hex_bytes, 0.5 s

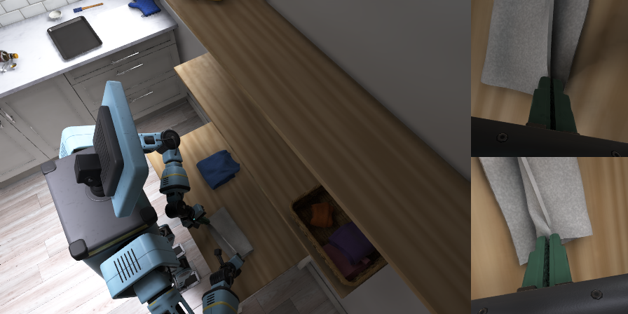R -8 1397 290, 29 79 54, 68 -57 46, 3. L -156 1410 460, 55 84 1, -72 48 -50, 2. Base. Camera 2236, -1 87 50, 100 1 0

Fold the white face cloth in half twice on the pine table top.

8007EE7F0800800800FCD80E83D7E17F97FB805FF4800800800
